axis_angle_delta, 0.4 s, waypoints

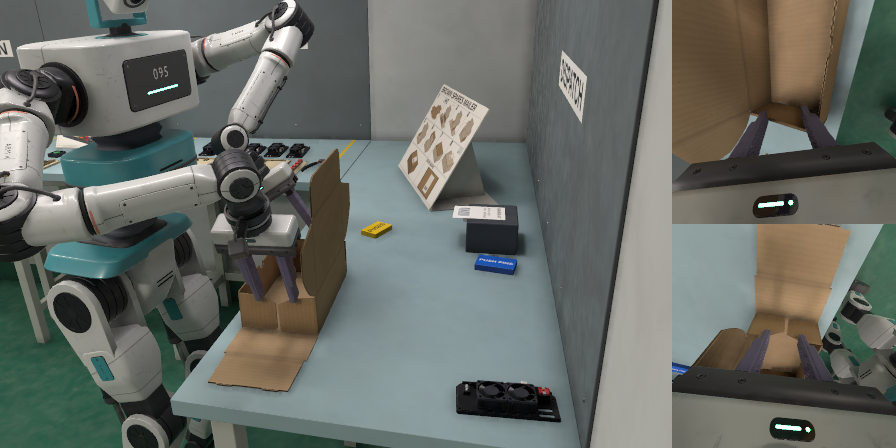R 464 -201 82, -2 36 -93, -99 -12 -2, 52. L 426 17 75, 50 13 -86, -82 -25 -52, 61. Base. Camera 883 -972 564, -34 86 -38, 94 34 -5

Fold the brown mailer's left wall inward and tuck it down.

right position: -0.4 -0.3 -1.2; rotation: -0.71 0.71 0.04 1.7
left position: 0.2 0.3 0.1; rotation: 0.18 0.68 0.71 1.9; gripper: 6.0
base: 0.1 0.0 0.0
